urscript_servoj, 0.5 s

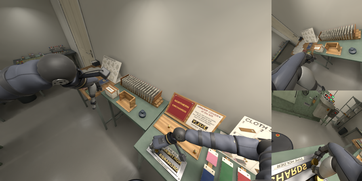R joints 37 60 -82 111 78 -35 -46, 329 -171 913, -1 -1 -100, 8 100 -1, 17, tips 15 31 124, 24 64 125, 6 64 125, -10 43 56, -22 42 51. L joints 98 48 -74 129 72 -97 77, 458 144 1319, 0 0 -100, -100 0 0, 96, tips 15 12 123, 21 -106 124, 4 -106 125, -13 -107 122, -28 -104 102. Torso joints 897. Base. Camera 135 -8 1618, 76 -7 -65, -10 -100 0
servoj([0.6396, 1.0484, -1.4384, 1.9347, 1.3591, -0.6047, -0.8084]) # right
rq_move(209) # right
set_thumb([0.015, 0.031, 0.124]) # right
set_index([0.024, 0.064, 0.125]) # right
set_middle([0.006, 0.064, 0.125]) # right
set_ring([-0.010, 0.043, 0.056]) # right
set_little([-0.022, 0.042, 0.051]) # right
servoj([1.7168, 0.8303, -1.2941, 2.2458, 1.2487, -1.6945, 1.3492]) # left
rq_move(0) # left
set_thumb([0.015, 0.012, 0.123]) # left
set_index([0.021, -0.106, 0.124]) # left
set_middle([0.004, -0.106, 0.125]) # left
set_ring([-0.013, -0.107, 0.122]) # left
set_little([-0.028, -0.104, 0.102]) # left
set_torso([0.897])
set_base([0.000, 0.000, 0.0000])

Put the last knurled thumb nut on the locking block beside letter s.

servoj([0.0239, 0.9818, -0.8983, 2.1254, 0.3543, -0.7034, 0.3838]) # right
rq_move(248) # right
set_thumb([0.018, 0.044, 0.120]) # right
set_index([0.023, 0.056, 0.123]) # right
set_middle([0.006, 0.058, 0.123]) # right
set_ring([-0.010, 0.044, 0.055]) # right
servoj([1.7188, 0.8300, -1.2929, 2.2465, 1.2504, -1.6964, 1.3497]) # left
